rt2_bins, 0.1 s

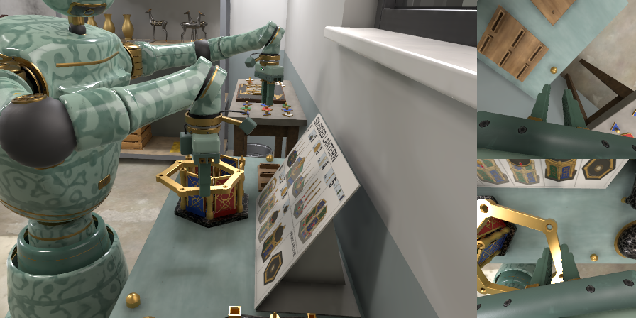R 506 -184 178, 0 -1 -100, 39 -92 1, 16. L 541 410 222, 0 0 -100, -63 78 0, 21. Base. Camera 709 -824 516, -19 91 -38, 98 22 3

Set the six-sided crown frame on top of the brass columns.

0 128 144 137 128 127 134 255 128 128 128 128 128 128 205 128 128 128
